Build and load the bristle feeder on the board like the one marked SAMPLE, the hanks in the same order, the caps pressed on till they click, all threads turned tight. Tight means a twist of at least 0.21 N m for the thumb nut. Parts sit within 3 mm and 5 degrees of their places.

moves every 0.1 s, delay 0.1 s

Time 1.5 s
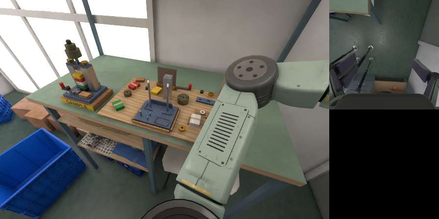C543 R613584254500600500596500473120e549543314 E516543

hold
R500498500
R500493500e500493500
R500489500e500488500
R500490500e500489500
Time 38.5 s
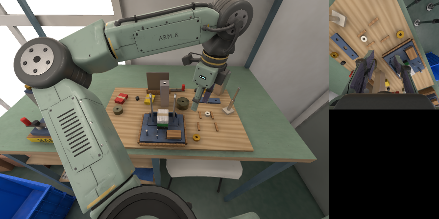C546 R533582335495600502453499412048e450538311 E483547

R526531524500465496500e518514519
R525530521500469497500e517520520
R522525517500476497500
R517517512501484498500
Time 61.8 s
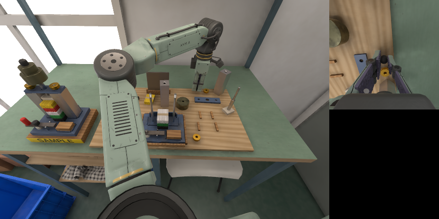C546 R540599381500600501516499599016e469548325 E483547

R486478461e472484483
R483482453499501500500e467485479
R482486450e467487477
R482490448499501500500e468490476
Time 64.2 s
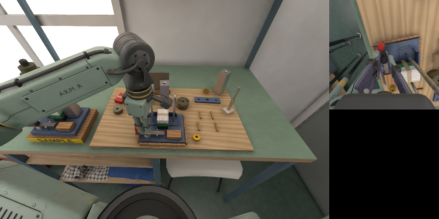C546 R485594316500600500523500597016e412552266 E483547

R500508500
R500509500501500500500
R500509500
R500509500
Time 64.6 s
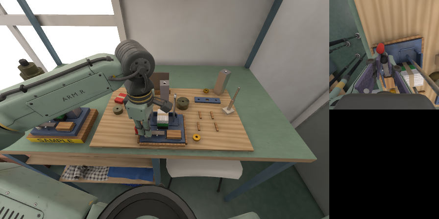C546 R485596316500600501523499597016e412554266 E483547

R500512500
R500513500
hold
hold
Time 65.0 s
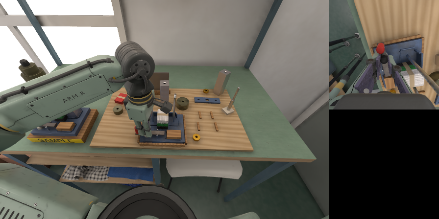C546 R485597316500600501523499597016e411554267 E483547

hold
R499504500
R499499500
R499498500
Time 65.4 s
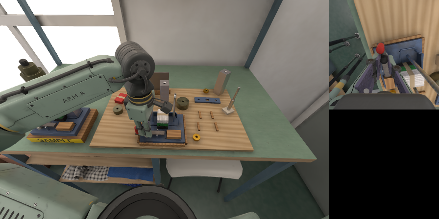C546 R485597316500600501523499597016e412554266 E483547

hold
hold
R500500500
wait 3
R500500500500500500510
R500500500500500500508
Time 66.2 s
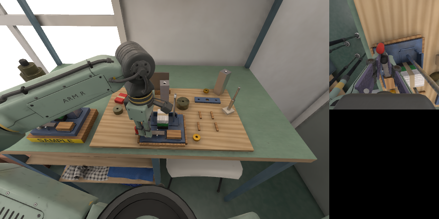C546 R486597316500600501523499597016e412554266 E483547

hold
hold
hold
hold
R499492500
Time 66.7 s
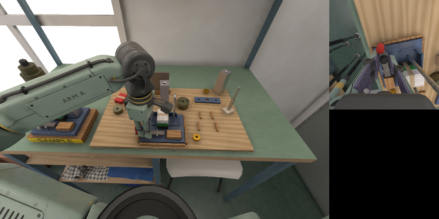C546 R486597316500600501523499597024e412554266 E483547

R499482500500501500500
R497473502500508501500e505486500
R495470505500516502530e507479498
R489471511500521502500e504486499
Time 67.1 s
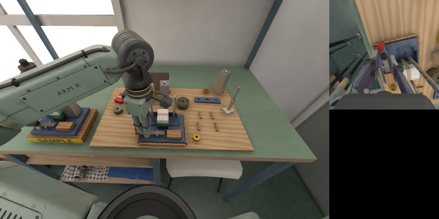C546 R484588316499600501532499595024e413548266 E483547

R482475516501524502500e503491498
R476482524501528502500e502494498
R471488530502532503500e501495497
R470496533503534503500e500498497
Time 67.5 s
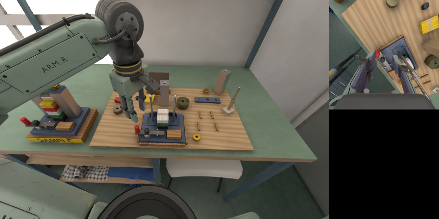C546 R476578325497600503565500576048e414545265 E483547

R471502534503535502500e499503500
R473507536503536502500e497512506
R474509537504536502500e498509506
R474510539504536501500e498512509
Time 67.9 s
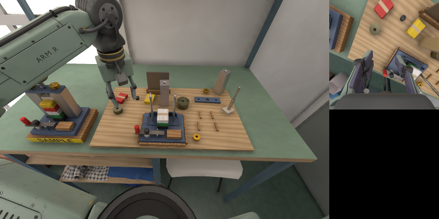C546 R464579340498600508595499532054e414548267 E483547

R474510540504535501500e498517513
R476511540504532500500e500511512
R479509537504528500500e502505512
R485506529503520500500e502506512
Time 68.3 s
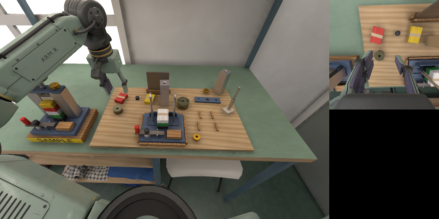C546 R453583356503599513599499484054e414552272 E483547

R489506521502513500500e502507511
R495504511502506501500
hold
hold
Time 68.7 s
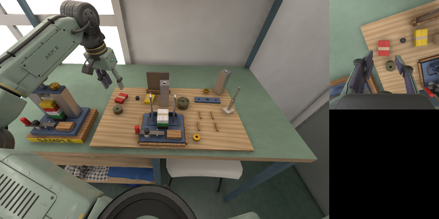C546 R449585364505599514594500467054e415554275 E483547

R500500500500500500500
hold
hold
Re502486494
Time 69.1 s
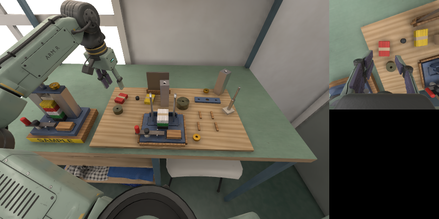C546 R449585364505599515594500467054e414554275 E483547

Re505472488
Re508466486
Re511464487
Re513465488
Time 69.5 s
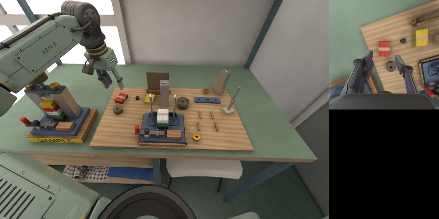C546 R449585364505599515594500467054e418541270 E483547

Re515466490
Re516469492
Re512478494
hold
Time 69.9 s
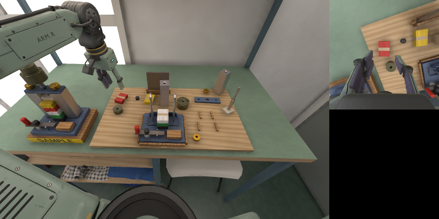C546 R449585364505599515594500467054e424528267 E483547

hold
hold
R500509500e494510501
R500519500e488521503
